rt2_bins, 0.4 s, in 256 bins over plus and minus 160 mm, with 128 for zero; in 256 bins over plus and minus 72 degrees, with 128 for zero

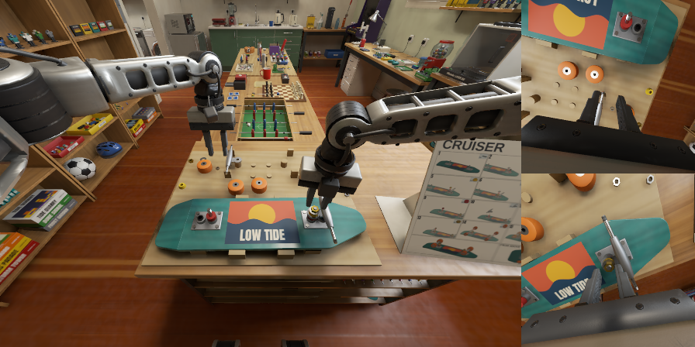R 371 -138 122, 0 0 -100, -22 -98 0, 25. L 526 123 161, -14 0 -99, -1 100 0, 30. Base. Head 0 45. Camera 121 0 473, 71 0 -71, 0 -100 0

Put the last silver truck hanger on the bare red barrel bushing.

0 128 128 128 128 128 128 196 196 125 87 128 92 127 185 128 128 128 128 128
